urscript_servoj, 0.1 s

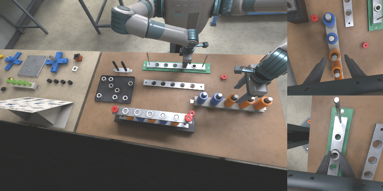R joints 120 11 -108 119 -60 66 5, 396 23 52, -13 0 -99, 99 1 -13, 30. L joints 129 37 -124 89 -59 84 -49, 638 282 158, 0 0 -100, -100 -1 0, 68. Torso joints 512. Base. Camera 964 -33 844, -36 -21 -91, -17 97 -16
servoj([2.1006, 0.1941, -1.8919, 2.0835, -1.0454, 1.1446, 0.0828]) # right
rq_move(195) # right
servoj([2.2573, 0.6502, -2.1691, 1.5456, -1.0370, 1.4618, -0.8561]) # left
rq_move(120) # left
set_torso([0.512])
set_base([0.000, 0.000, 0.0000])

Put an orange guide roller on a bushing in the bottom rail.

servoj([2.1006, 0.1931, -1.8956, 2.0847, -1.0467, 1.1396, 0.0833]) # right
rq_move(255) # right
servoj([2.2511, 0.6505, -2.1708, 1.5487, -1.0414, 1.4543, -0.8541]) # left
set_base([0.000, 0.000, -0.0002])
